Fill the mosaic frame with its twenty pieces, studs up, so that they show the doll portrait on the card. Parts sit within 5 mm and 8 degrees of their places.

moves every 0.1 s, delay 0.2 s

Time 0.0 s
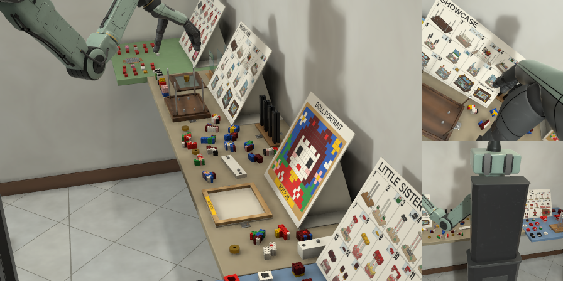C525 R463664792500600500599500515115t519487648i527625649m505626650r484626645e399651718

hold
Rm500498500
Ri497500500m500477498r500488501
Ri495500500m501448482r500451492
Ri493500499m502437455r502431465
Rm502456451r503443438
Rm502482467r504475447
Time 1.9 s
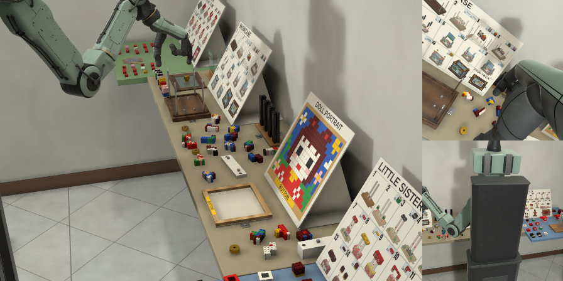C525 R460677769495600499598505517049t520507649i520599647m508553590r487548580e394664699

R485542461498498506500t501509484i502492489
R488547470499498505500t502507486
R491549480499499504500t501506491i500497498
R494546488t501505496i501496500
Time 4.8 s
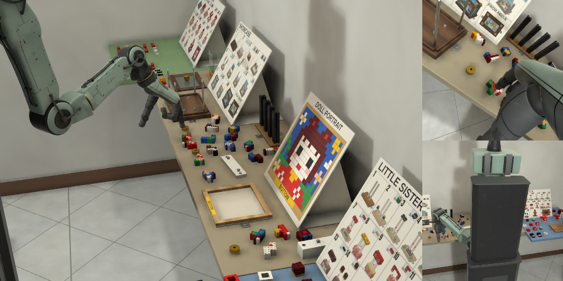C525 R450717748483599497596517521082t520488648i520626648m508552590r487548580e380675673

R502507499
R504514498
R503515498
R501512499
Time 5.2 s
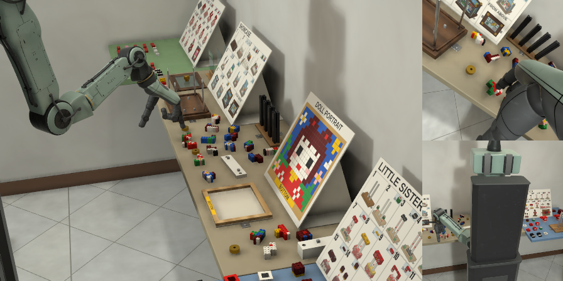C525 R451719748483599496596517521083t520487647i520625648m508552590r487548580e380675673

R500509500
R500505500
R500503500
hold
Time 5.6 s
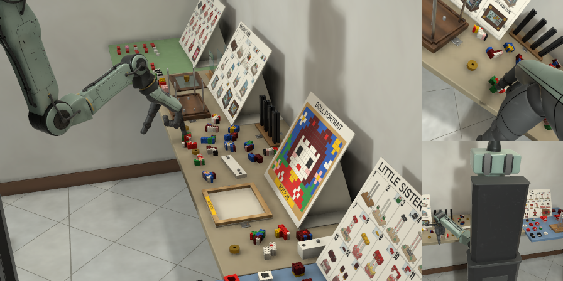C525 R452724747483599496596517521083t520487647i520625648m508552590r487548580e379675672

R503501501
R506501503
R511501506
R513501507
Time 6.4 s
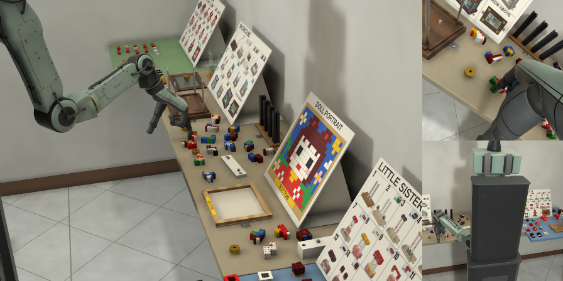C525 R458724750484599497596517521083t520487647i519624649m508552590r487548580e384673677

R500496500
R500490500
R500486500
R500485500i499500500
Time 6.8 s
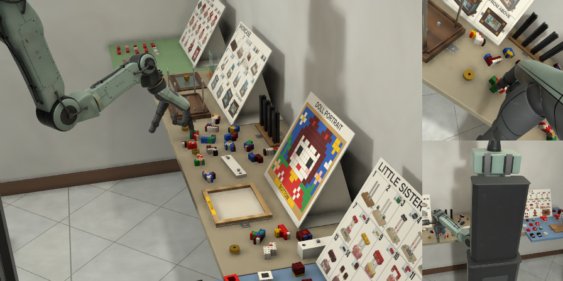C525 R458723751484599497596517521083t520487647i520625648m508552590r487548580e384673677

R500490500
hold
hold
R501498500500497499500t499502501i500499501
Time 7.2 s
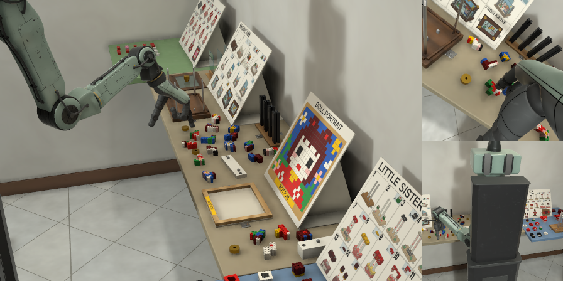C525 R458718751483599497596517521083t520487647i520625648m508552590r487548580e385673678

R504498499500492499500t499506501i500495501
R508504498501484498500t500508501i500493501
R512510498501477497500t500510500i500491501
R513512499502473497500t500510500i500491500
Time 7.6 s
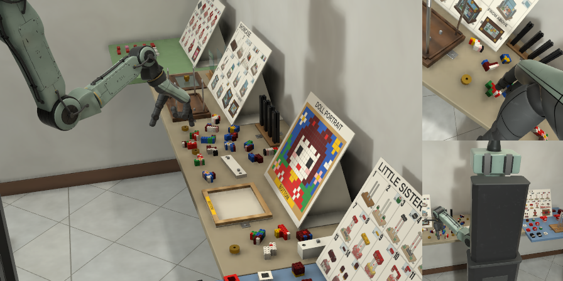C525 R460718750485599495594516530076t519491648i520621649m508552590r487548580e385673677

R514511501503471496500t500510500i500490500
R515508501503471496500t500510500i500490500
R516504502504472497500t501509498i500490497
R516502504504471498500t500510492i500490491
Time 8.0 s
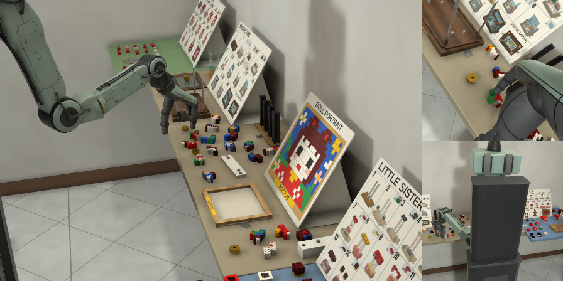C525 R466723750493599493574510566057t519504649i520608650m508552590r487548580e387673675

R516500505504471498500t501511484i501490486
R516497505505471498500t502510483i501494489
R515497506504472499500t501504490i501496492
R513498506504474500500t501502496i500501500
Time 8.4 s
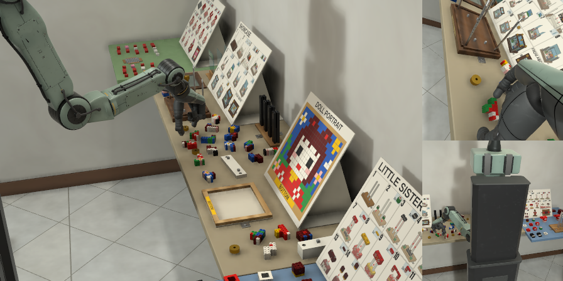C525 R473723752499600496538504592034t521519636i520593638m508552590r487548580e397670677

R509503505503480500500t500501498i501498496
R506509503502487500500t501501499
R502508501501493500500t501500499
Rt500499500
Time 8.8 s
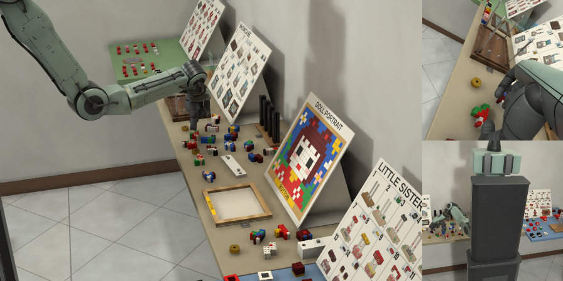C525 R478724754500600501504499600029t522523629i522590632m508552590r487548580e408665681

hold
hold
R502498502
R503496503500500497500
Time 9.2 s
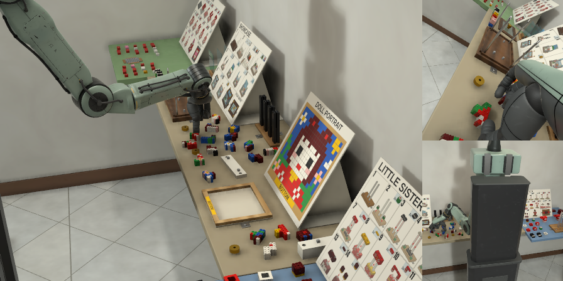C525 R478725755500600502500498600029t522522629i522589630m508552590r487548580e409665681

R501497502500500490500
R497500500500501483500
R495502498501500483500
R496503497501500488500
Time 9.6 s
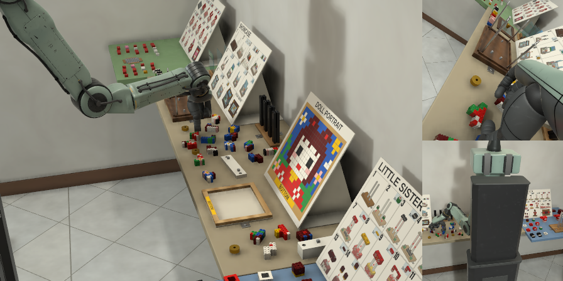C525 R480724755514599501500498600029t522522629i522589630m508552590r487548580e403668679

R498503499500500494500
hold
hold
hold
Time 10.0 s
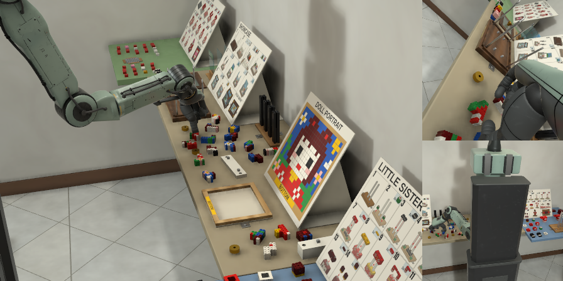C525 R479725755525597502500498600029t522522629i522589630m508552590r487548580e397670677

R499497497500500501500t500502500i500498500
R499495495500500503500t500505500i500495500
R497497497500500510500t500508500i501492500
R494501500500500517500t500510500i501490501
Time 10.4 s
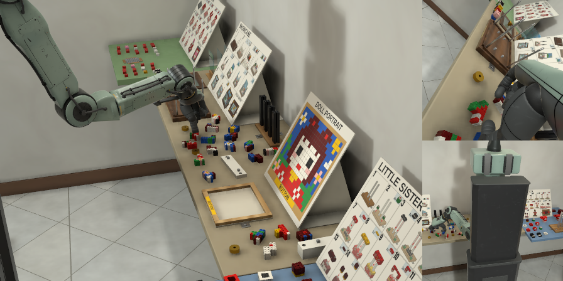C525 R479724754524597502500498600028t522524629i522588630m508552590r487548580e397670677

R494503503500500516500t500509500i500495500
R495504504499500512500i500495500
R497502503499500507500t501498499i501496498m500500499r500500499
Rt500494500i500499500m500501500r500500499
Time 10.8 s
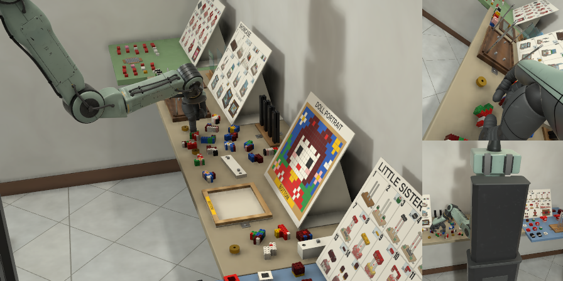C525 R475726755502600502500498600011t522535629i523579631m508552590r487548580e405667680

Rt500498500i500499500m500500501r500500501
Rt500503500i500500501m500500501r500500501
Rt500505500
R499501500t501504498i501495498m500500499r500500499
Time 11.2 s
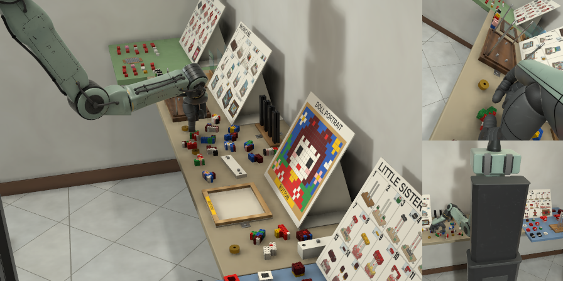C525 R475725755500600502500498600013t522532629i523577630m508552590r487548580e406667680

R499506499t500501500i500499500m500500499
R499511499t500501500i500499500
R500513499i499503501m500500501
R500512500r500500501
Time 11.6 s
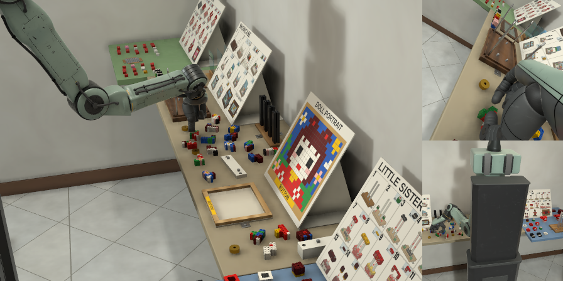C525 R475727755500600502500498600008t523536628i524574630m508552589r487548579e406667680

R500508500
R500504500
hold
hold
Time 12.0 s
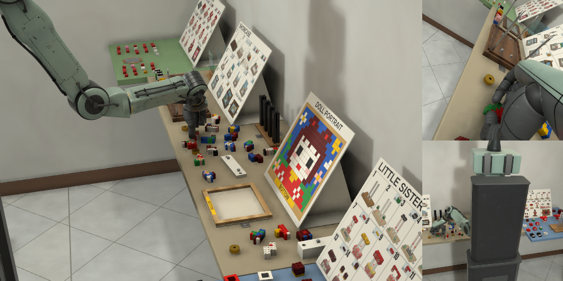C525 R475732755500600502500498600008t523537628i523577631m508552590r487548580e406666680

hold
Rt500503500i501496500
Rt500504500i501495500
Ri501495500
Ri500495500
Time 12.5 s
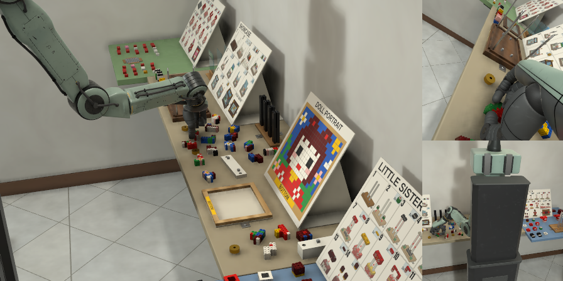C525 R475732755500600502500498600006t523538628i524575631m508552590r487548580e406667680

Ri500495500
Rt499502500i500495500
Rt500500499i501499499m500500499r500500499
Rt501503498i501497497m500500497r500500497
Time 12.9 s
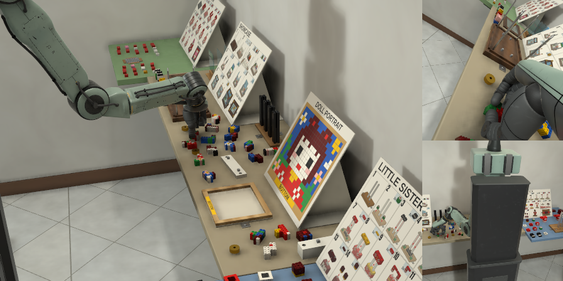C525 R475732755500600502500498600002t523540629i524569631m508552590r487548580e406667680

Rt501505497i501496497m500499496r500500496
Rm500500496r500500496
R500496500t501507498i501494498m500500496r500500496
R500489500m500500496r500500497
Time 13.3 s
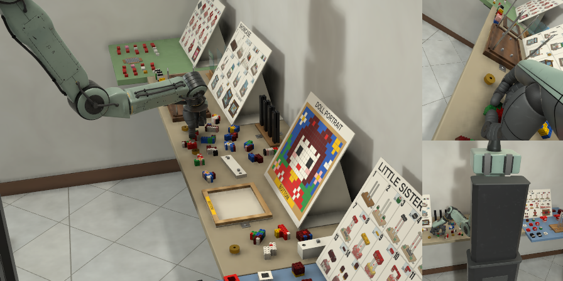C525 R475732755500600502500498600001t523540628i525569631m508552586r487548577e406667680

R500485496500503500500i501494497m500500496r500500497
R501484488500507500500m500500496r500501497
R503487477500514500500
R505491466500523500500t500507497m500500496r500501497
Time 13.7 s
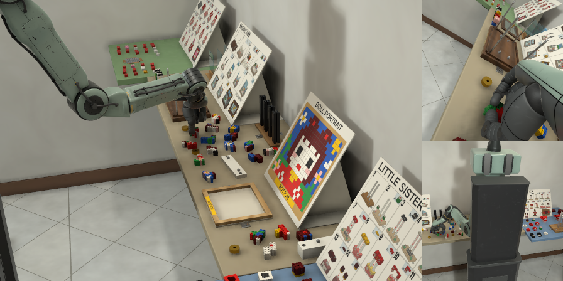C525 R475726752500600502505498600001t523540629i525569631m508552581r487549572e403668678

R506496456500530500500
R508498448500534500500
R509499443500537500500m500502499r500501498
R510500442500538500500
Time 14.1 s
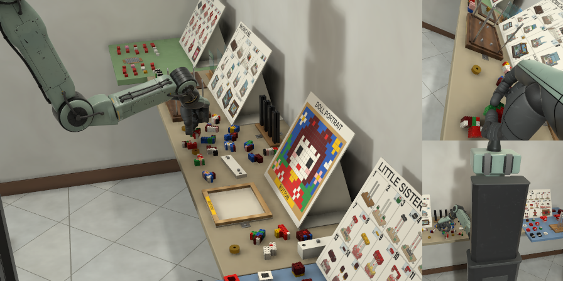C525 R477724737500600502541498591001t522540629i525569631m508552577r487550569e389674668

R510501441499538500500
R511502440499538500500
R512501440499538500500
R512501441499538500500
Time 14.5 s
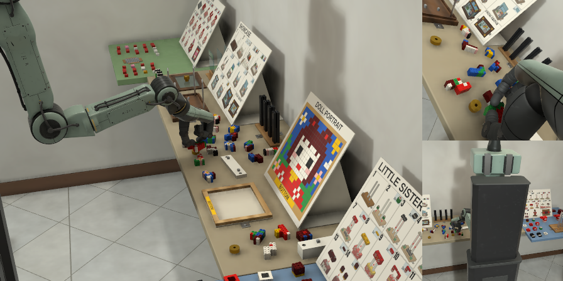C525 R481723711501600503584498554002t522540629i525569631m508554576r487551567e375676661

R512501441499538500500
R513500441499538500500
R514499441498538500500
R514499441498538500500
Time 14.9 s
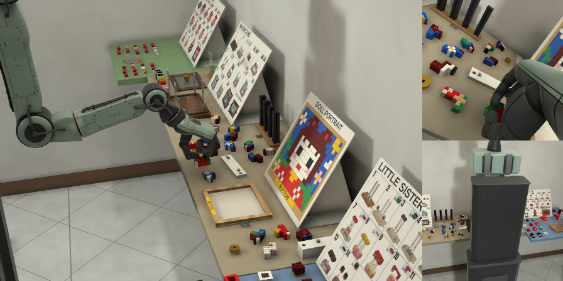C525 R485724684501600503600499499002t522540629i525569631m508554576r487551567e371676659

R514498441498538500500
R515498442498539500500t502507496r500501500
R515498444498538500500
R515497448498535500500
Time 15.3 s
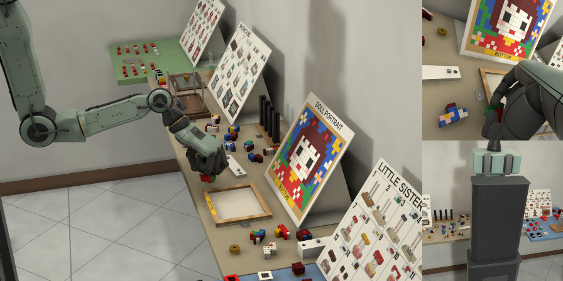C525 R491723658502600502583499444002t522540629i525569631m508554576r487551567e378676660

R514497453498532500500
R512498459499528500500
R510499466499524500500
R509499471499519501500
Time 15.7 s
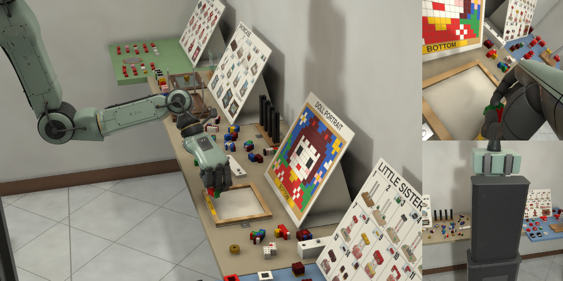C525 R496722636503600500544499410002t523540629i525569631m508554576r486552567e393673659

R507503479499512501500
R504508488499505500500
R502509494
hold
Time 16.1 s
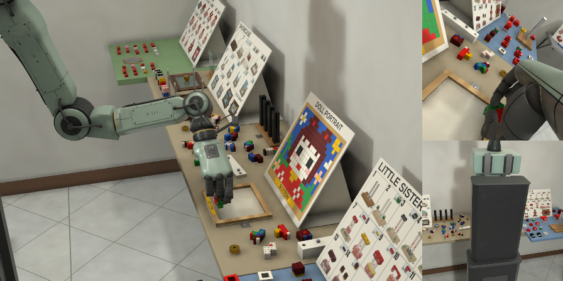C525 R499723625503600499522499402002t523540629i525569631m508554576r486552567e401671657

hold
hold
hold
R502500500501502501500
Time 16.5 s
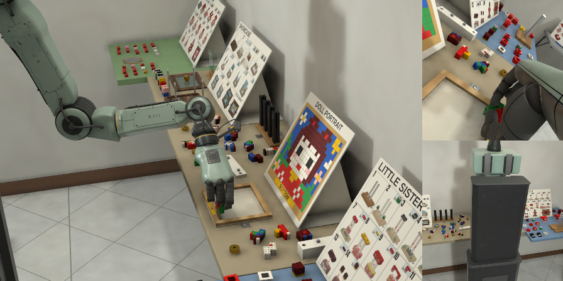C525 R500724624503600499521498402002t523540629i525569631m508554576r486552567e401671657

R504500499502504501500
hold
R500502500
R500502500
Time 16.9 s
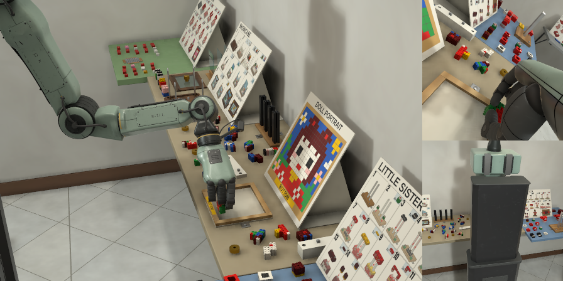C525 R501725623502600500518500402002t523540629i525569631m508554576r486552567e404670657

R500503500
R500505500
R500507500
R500507500
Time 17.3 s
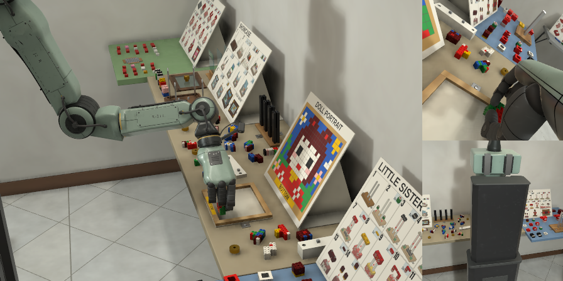C525 R501726623502600500518500402002t523540629i525569631m508554576r486552567e404670657

R500507500
R499507499
R498505498
R499503498501500500500
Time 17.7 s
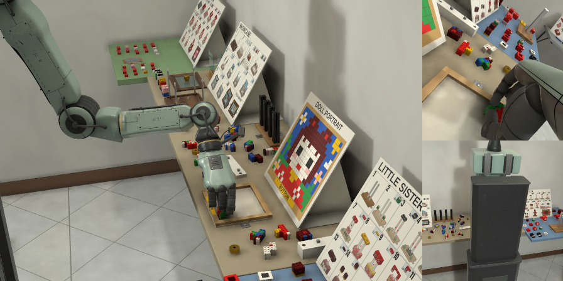C525 R501730623502600500518500402002t523540629i525569631m508554576r486552567e404670657

hold
R500500500
hold
hold
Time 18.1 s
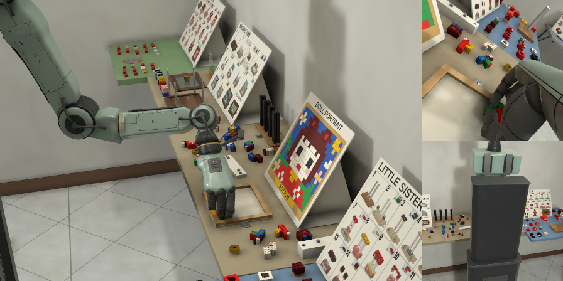C525 R500730623502600501518501402002t523540629i525569631m508554576r486552567e403670656

hold
Rt500503499i500497499
Rt500501500i500499500
Rt500499500i500501500
hold
Rt500498500i500502500
